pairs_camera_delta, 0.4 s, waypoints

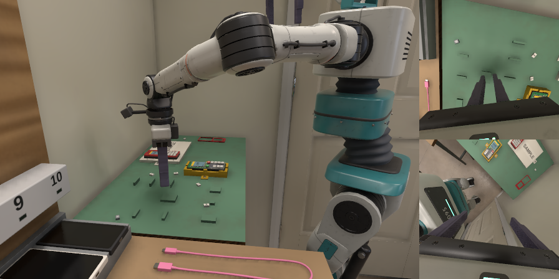R 263 -421 943, 10 93 36, -47 -28 84, 128. L -127 113 745, 1 95 30, -18 -30 94, 23. Base. Camera 388, 0 -95 -30

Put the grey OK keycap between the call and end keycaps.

R: position x=+0 y=+0 z=+0 rotation rx=+0.0 ry=+0.0 rz=+0.0 | L: position x=-87 y=+41 z=-84 rotation rx=-0.1 ry=-9.1 rz=-2.3 | base forward=+0 left=+0 turn_left=+0.0
